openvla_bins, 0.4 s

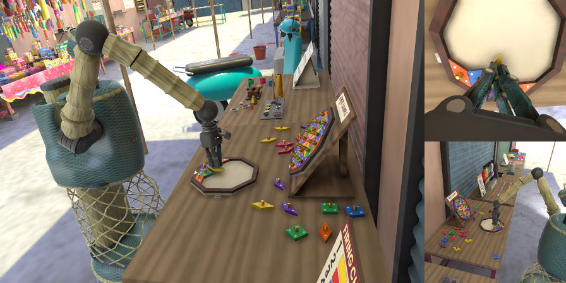R 13 87 1379, 14 90 42, -59 42 -69, 6. Base. Camera 707, -15 -90 -41

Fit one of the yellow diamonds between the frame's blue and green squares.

129 133 130 129 131 129 0 128 128 128
